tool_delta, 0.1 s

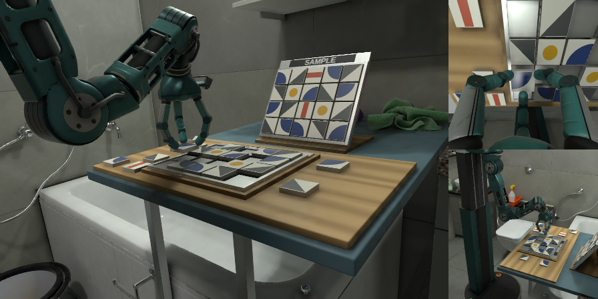R -101 142 698, 1 100 2, 31 1 -95, 43, tips 0 -28 152, 26 15 152, -27 16 152. Base. Camera 211, -2 24 97, 100 8 0

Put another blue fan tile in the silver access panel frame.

R500501510499500499485t500505498i492495497m505498498 B500500500
